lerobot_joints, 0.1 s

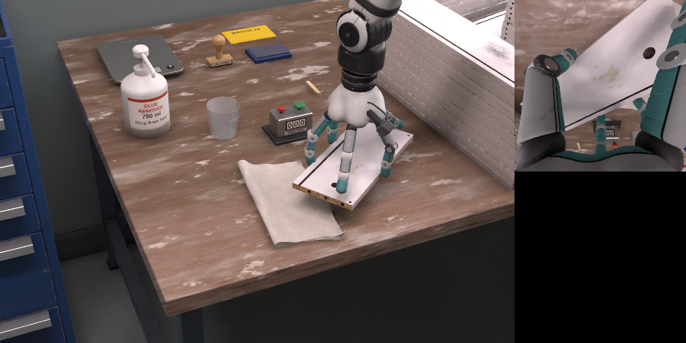R joints 24 42 119 -1 19 -13, 461 -177 72, 0 -1 -100, 98 -17 0, 125, tips 0 -67 150, 118 -38 124, 40 60 149, -41 60 149, -118 -38 123. Torso joints 739. Camera 213 875 797, 31 -75 -58, -92 -38 0
{"j1.pos": 23.7, "j2.pos": 42.0, "j3.pos": 118.5, "j4.pos": -0.8, "j5.pos": 19.3, "j6.pos": -12.9, "grip.pos": 79, "thumb_x.pos": 0.0, "thumb_y.pos": -66.6, "thumb_z.pos": 150.2, "index_x.pos": 118.0, "index_y.pos": -38.5, "index_z.pos": 123.6, "middle_x.pos": 40.1, "middle_y.pos": 60.2, "middle_z.pos": 149.0, "ring_x.pos": -41.0, "ring_y.pos": 59.8, "ring_z.pos": 148.8, "little_x.pos": -118.4, "little_y.pos": -38.4, "little_z.pos": 123.3, "t1.pos": 739.4}

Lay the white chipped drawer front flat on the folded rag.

{"j1.pos": 20.1, "j2.pos": 42.7, "j3.pos": 116.7, "j4.pos": 0.4, "j5.pos": 20.2, "j6.pos": -27.0, "grip.pos": 69, "thumb_x.pos": 0.0, "thumb_y.pos": -47.6, "thumb_z.pos": 149.7, "index_x.pos": 119.3, "index_y.pos": -38.9, "index_z.pos": 122.5, "middle_x.pos": 38.4, "middle_y.pos": 49.4, "middle_z.pos": 150.0, "ring_x.pos": -39.3, "ring_y.pos": 48.6, "ring_z.pos": 149.8, "little_x.pos": -119.6, "little_y.pos": -38.7, "little_z.pos": 122.2, "t1.pos": 739.5}
